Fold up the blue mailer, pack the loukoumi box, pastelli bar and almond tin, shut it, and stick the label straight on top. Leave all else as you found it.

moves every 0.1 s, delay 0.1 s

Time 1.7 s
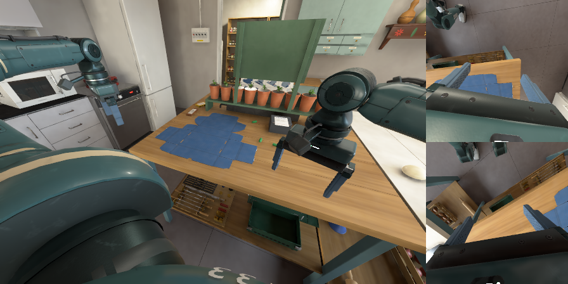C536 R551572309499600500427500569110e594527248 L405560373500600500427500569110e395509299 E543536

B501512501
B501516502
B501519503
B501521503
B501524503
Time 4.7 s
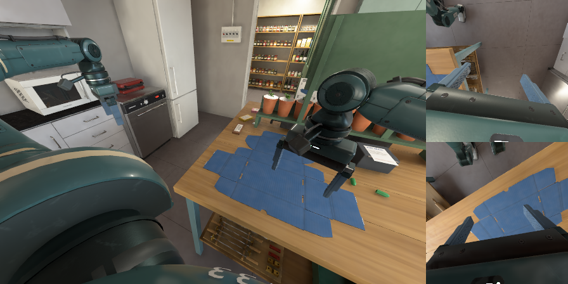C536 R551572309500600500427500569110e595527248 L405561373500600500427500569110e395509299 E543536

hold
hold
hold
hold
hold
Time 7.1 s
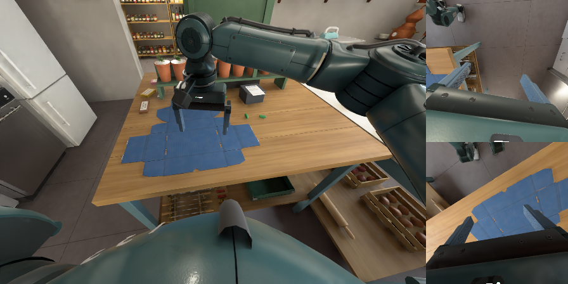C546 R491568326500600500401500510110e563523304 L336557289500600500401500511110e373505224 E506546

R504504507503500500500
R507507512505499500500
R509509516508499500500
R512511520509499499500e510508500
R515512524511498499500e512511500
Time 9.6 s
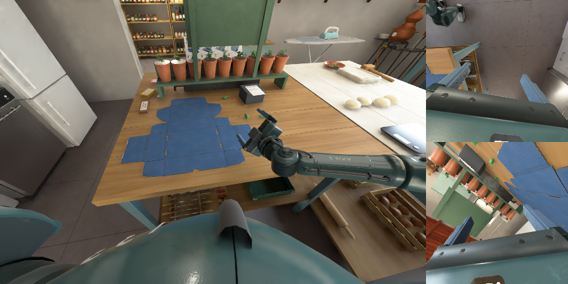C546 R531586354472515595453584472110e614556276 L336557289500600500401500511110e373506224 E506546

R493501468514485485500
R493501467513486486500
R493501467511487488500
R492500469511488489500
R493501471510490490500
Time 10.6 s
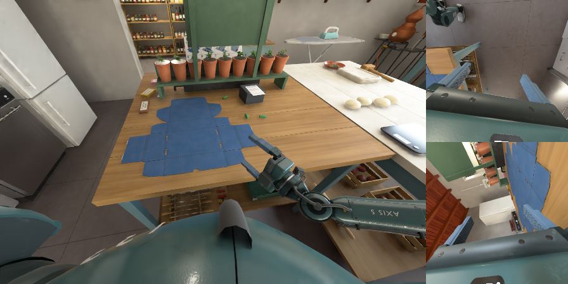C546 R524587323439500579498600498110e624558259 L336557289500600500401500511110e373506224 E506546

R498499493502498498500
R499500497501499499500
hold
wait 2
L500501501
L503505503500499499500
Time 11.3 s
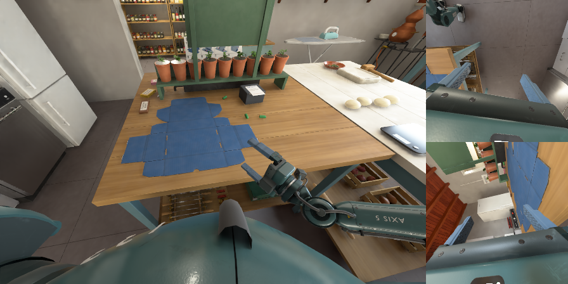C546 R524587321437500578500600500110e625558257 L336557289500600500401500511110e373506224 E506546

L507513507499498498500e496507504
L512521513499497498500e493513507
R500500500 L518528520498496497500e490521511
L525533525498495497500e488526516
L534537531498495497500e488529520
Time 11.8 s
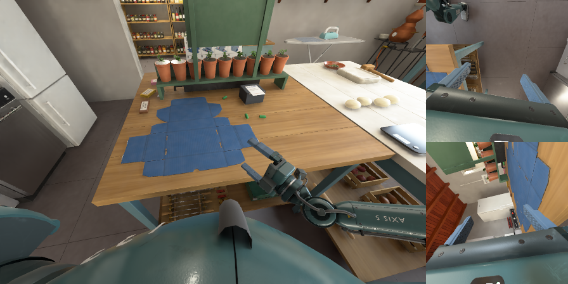C546 R524587321437500578500600500110e625558257 L343567296505600498400505505110e369514229 E506546

L542537536499495497500e489530525
L550536540499495498500e491532529
L558532543500496499500e493536535
L565526545502496499500e497534539
L571518545504496500500
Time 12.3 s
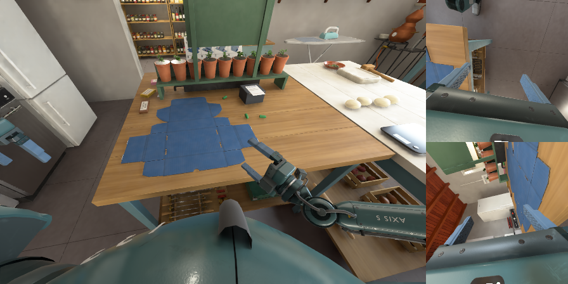C546 R524587321437500578500600500110e625558257 L370587318508600496400508496110e364533247 E506546

L576512542506497500500
L578504538508497500500e509523544
L578497533509497500500e514518545
L575492527510498499500e516511542
L571489521510498498500e518508539
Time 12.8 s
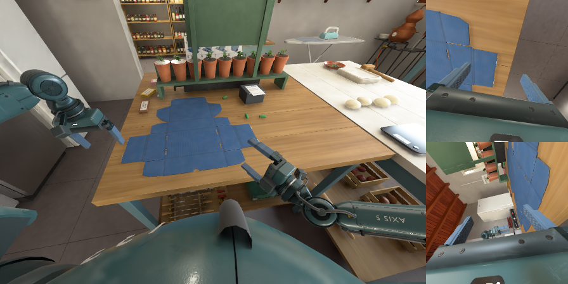C546 R524587321437500578500600500110e625558257 L412590339507599510401508491110e371544272 E506546

L564486515510498498500e519506535
L556486510509498498500e518503530
L546487505508499497500e516500524
L536489503506500497500e511499517
L524492502504500498500
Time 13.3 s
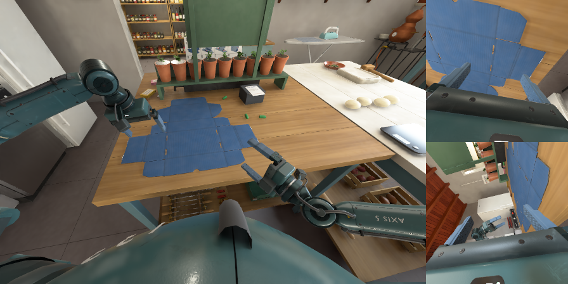C546 R524587321437500578500600500110e625558257 L444583345510596526401513490110e380546287 E506546

L513496500502500499500
L505498500501500499500
hold
hold
L501503502500500500493
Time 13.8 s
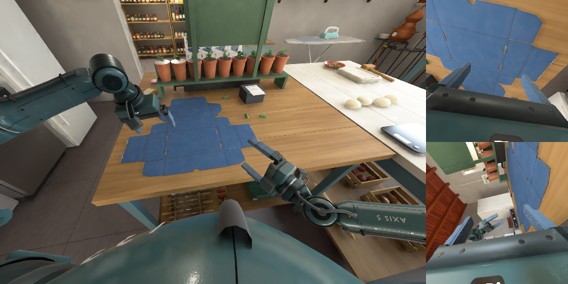C546 R524587321437500578500600500110e625558257 L449581345511595529402515490110e381545289 E506546

L511514513499499502500
L521526524499498504486
L526532529499498505500
L526532530499498505493
L526531530499499504500
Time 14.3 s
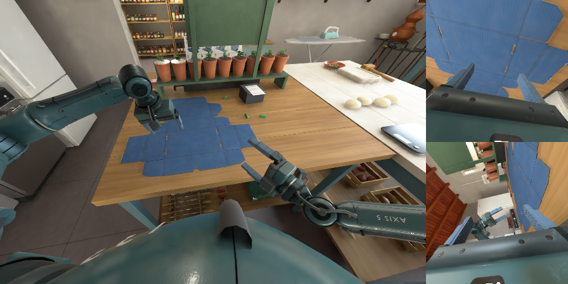C546 R524587321437500578500600500110e625558257 L458593356505596528401509487091e395551301 E506546

L525532529499499504494
L524531528500498504500
L523529526500498504500e537507516
L517526519500499503500
L511523513
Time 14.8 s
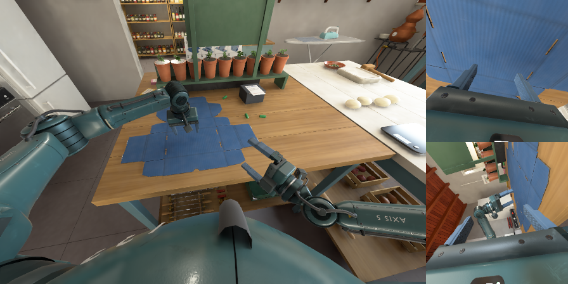C546 R524587321437500578500600500110e625558257 L471610371497597525401501484082e415557311 E506546

L505520506500500501500
L501516502500500501497
L500510500
L499510500
hold
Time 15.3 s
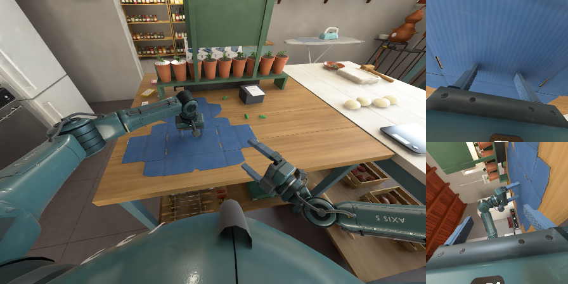C546 R524587321437500578500600500110e625558258 L473616374495596526401500484080e418560312 E506546

hold
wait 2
R492512484500500500480 L499508500
R484525467500500500460 L500507498
R481529462 L501506488
R480528462500500499460e486528504 L503506477
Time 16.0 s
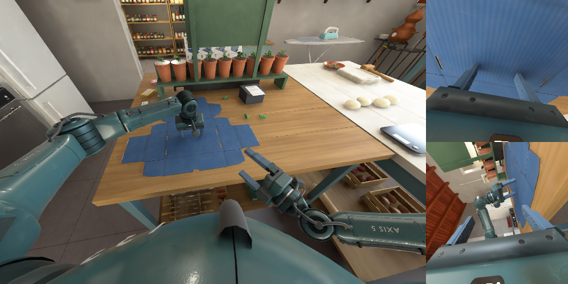C546 R519594311437500578500600500095e622566257 L473616373495596526401500484080e417560311 E506546

R481529463500500499462e484529504 L504507471
R483531469500500500469e483530501 L504507470
R486538484e481528502 L504507469
R489541497e481523505 L504507469
R494527502 L504507469
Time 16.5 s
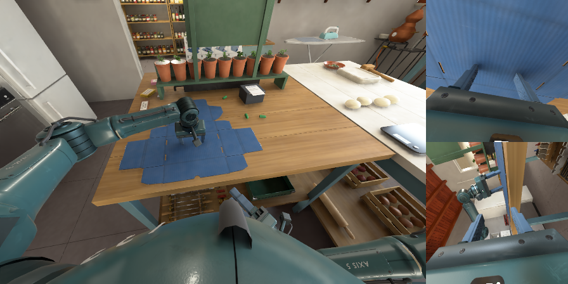C546 R510612297437500578500600500050e612582259 L475616359495596527401500484079e412561309 E506546

L504507469498500499500e491502495
R500501501 L504507469
L504507468
L504507469
L504507470
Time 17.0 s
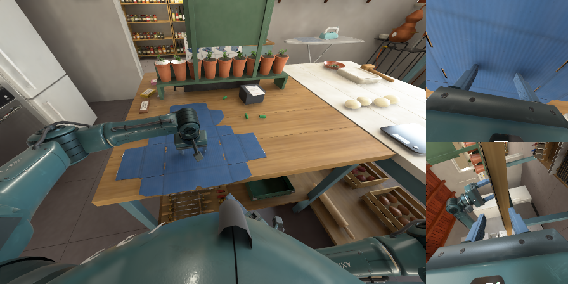C546 R509617297437500578500600500050e611582260 L478616344495596528401500484079e409562307 E506546

L504507469
L504507470
L503507480
hold
L500507495
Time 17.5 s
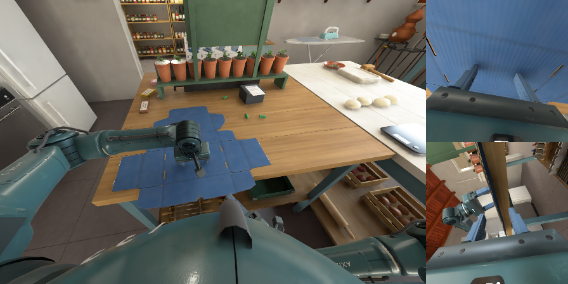C546 R509617297437500578500600500050e611582260 L480616333495596528401499484079e408564306 E506546

hold
hold
R494500508500499500493 L495498496498500498500
R488500516500499500486 L490490495498500497500
R485500519500499500500 L488482498500500496500
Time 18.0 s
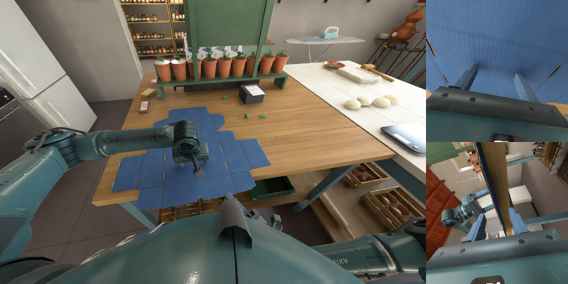C546 R506617300436500577500600500041e609583262 L477614332497597526401501484079e405563304 E506546

R486500519500499500489 L488480498501501496500
R487500519 L489480498501501497500e483487494
R488500517500499500493 L487480498500500496496
R492500511 L478480497500501493500
R497500503500500500492 L468480495501502491494
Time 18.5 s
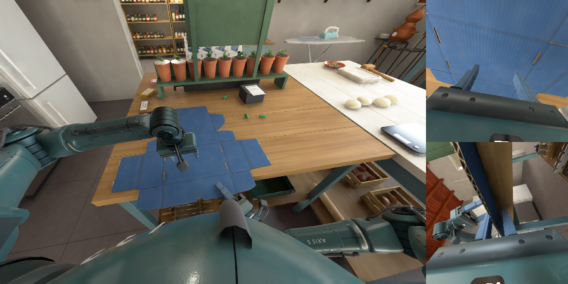C546 R500617309435500576500600500023e604584267 L469602330507596527402511486075e393557298 E506546

L464479494502503490500
R500500500500500500494 L464479494502503490495
L464479494501502490500
R501500500500500500493 L464479494501502490495
L463479495502503490500
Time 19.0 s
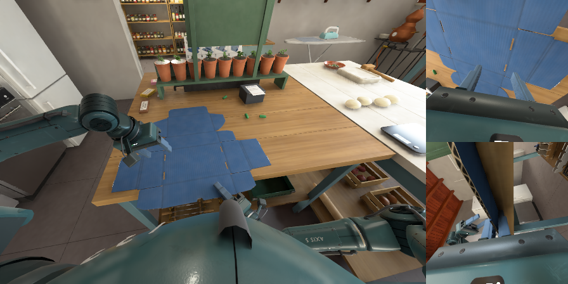C546 R500617310435500576500600500003e604584267 L449590327526592530405530491060e371546271 E506546

L466480495502502490500
L479487497501501494500
R500500500500500500500
hold
hold
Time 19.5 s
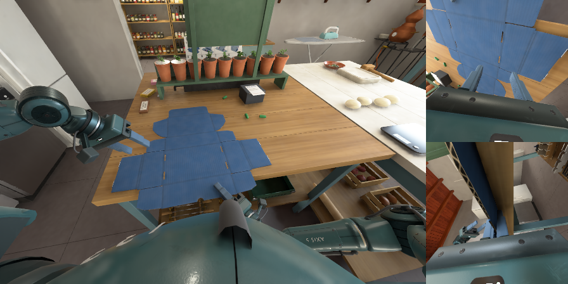C546 R500617309435500576500600500003e604584267 L440584326536588531408539494060e366539257 E506546

hold
hold
R500497502490500498500e504491504 L488496503499500494500
R500493503480500496500 L476492506499500488500
R499491501476500496500 L472491507499499487500
R499492500476500496500e505475518 L475492508499499487500
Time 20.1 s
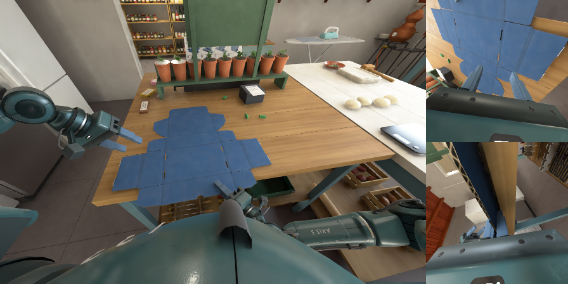C546 R500614311436521574505597477003e607579270 L431582328547583530415551493060e365535249 E506546

R499493502475500496500e501469524 L483498513498498488500
R499495503474499496500e499465525 L490504517497497489500
R499496504474499496500 L494507518496497490500
R498496504474499496500 L495507518496497490500
R498495504474500495500 L494507518497497490500
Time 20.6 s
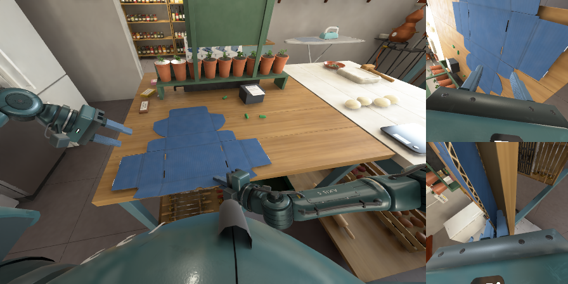C546 R499610312439556556512577437003e606559283 L425583336563572528428568486060e365536251 E506546

R498496505475500495500 L493507518497497489500
R499497505475500496500 L493506518496497489500
R499497505475500496500e482447518 L494506518496497490500e502506508
R499498505476500496500e478449515 L494506516497498491500
R499498506478501496500e478462511 L494505515497498492500
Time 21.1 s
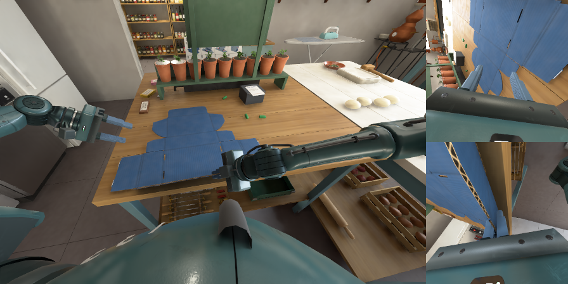C546 R499608316445579525518541410003e598533294 L422586346575560527444580478060e366541259 E506546

R499499506479501496500e486483507 L495505515497497492500
R499499506478501496500e490501506 L495505516497497491500
R499500505477501496500e489511507 L494505517497497490500
R498500506476501496500 L494505518497497489500e506508516
R498493503480500498500 L494505516496497489500e507508517
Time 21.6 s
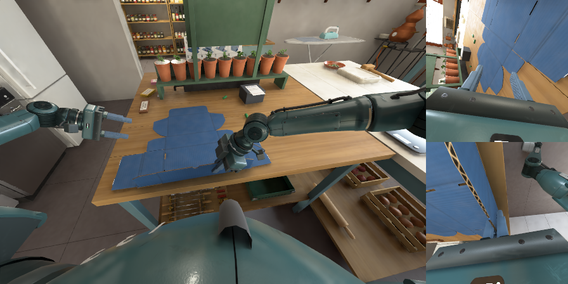C546 R498606320452587491519500402003e590532298 L418589355584547528461587470060e369546267 E506546

R501478496491500501500 L495503514497497490500e507512514
R503465489501501503500 L497503510497497491500e506513509
R504456484507501504500 L498502507497497492500e505513506
R504452483510500505500 L499501508497498492500
R505452484510500505500 L500501509497498492500
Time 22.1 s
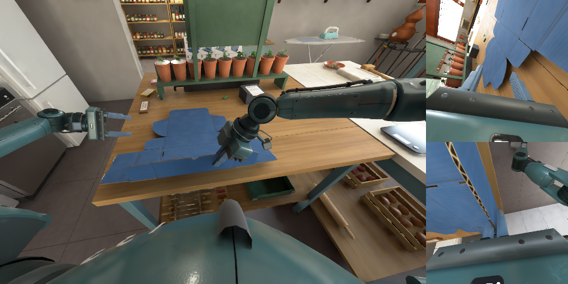C546 R500587314448585494518504402003e597522292 L417590361590533530479590463060e373554272 E506546

R505452484510500505500 L502502510497498492500
R505451485511500506500e520476475 L505503512498497492500e509516509
R505451486511500506500e519476473 L506503513498497492500e511519509
R506451486511501505500 L507503513497498492500e512518511
R505459488509501504500 L507502512497498493500e511515510
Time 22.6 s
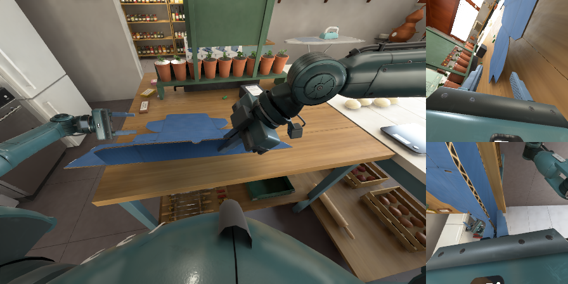C546 R503560306440579512515526405003e608509278 L419592368592520532495591458060e378562278 E506546

R502479493505500503500 L504502507
R500494499
hold
hold
L509503502500500500492
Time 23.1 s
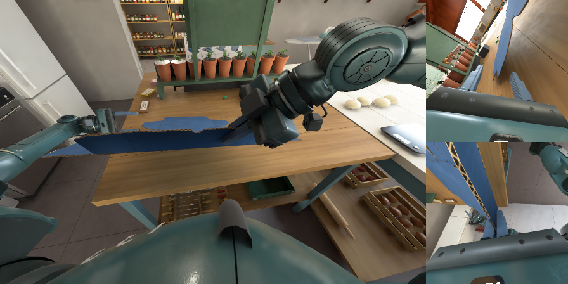C546 R503554305438577516514531406003e610508275 L420592369593518533498590456060e380564279 E506546

L519505504500500500483e505509501
L523506505e508515502
L522507505500500500486e509514502
L522507505e509513503
L520506505e508512503
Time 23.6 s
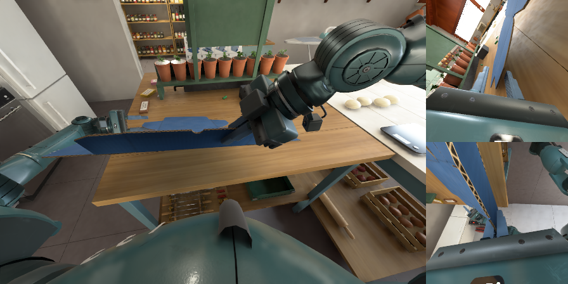C546 R503554305438577516514531406003e610508275 L432596372593518533498590456035e384570281 E506546

L513503503e505507502
hold
L500500500
L499501500500500500465
hold
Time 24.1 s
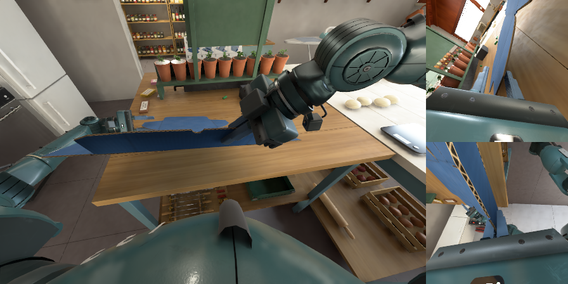C546 R503554305438577516514531406003e610508275 L435596373593518533498590456035e385572281 E506546

hold
hold
hold
hold
hold
hold
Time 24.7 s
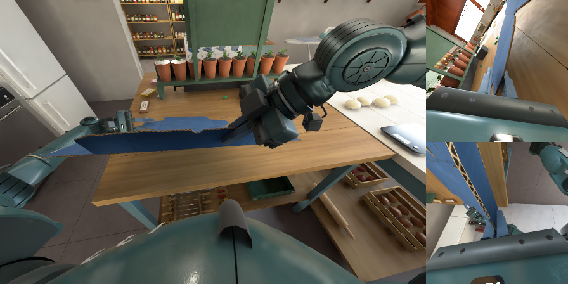C546 R503554305438577516514531406003e610508275 L435596373593518533498590456010e385572281 E506546

hold
hold
hold
hold
R499508501501500500500 L501489508510501501500e506505504
R498517501503500500500 L501479516520502503500e512506510
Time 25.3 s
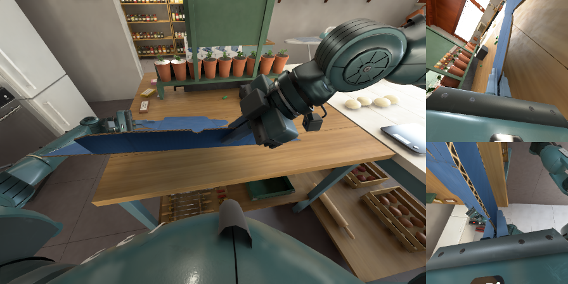C546 R503555305438577516514531406003e610508275 L435595374593517534497593462002e386573282 E506546

R498520502504501500500 L502475518524502503500e512502513
R498519504505501499500 L502475516524502503500
R497520504505501499500 L503476512524502503500
R497521505505501500500 L503478508524503503500
R497522505505501500500 L504480503524503503500
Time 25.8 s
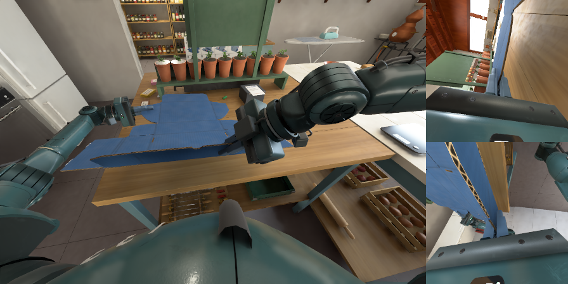C546 R502567306439576522515539409003e608510278 L435582382593507536490599506002e392573288 E506546

R498523506505501500500 L505481498524503503500
R497523506505502500500 L505482496524503503500
R497523507506502501500 L506483495524503503500
R497524508507502501500 L506487490524503502500
R497525508507502501500 L506491485524503502500e497507491
